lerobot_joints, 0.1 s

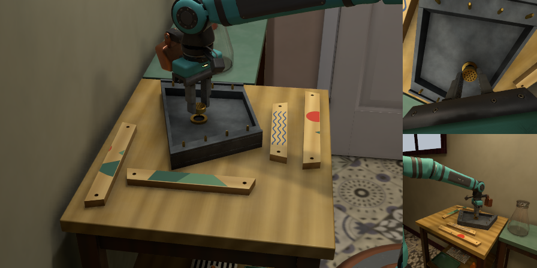R joints -6 -2 110 0 72 21, 619 59 54, 0 0 -100, 26 97 0, 32. Camera 24 991 679, 45 -71 -54, -85 -52 -2
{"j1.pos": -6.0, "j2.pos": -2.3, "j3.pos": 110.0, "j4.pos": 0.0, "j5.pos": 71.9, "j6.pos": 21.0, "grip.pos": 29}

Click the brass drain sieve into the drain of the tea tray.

{"j1.pos": -6.0, "j2.pos": -2.3, "j3.pos": 110.0, "j4.pos": 0.1, "j5.pos": 71.9, "j6.pos": 21.1, "grip.pos": 21}
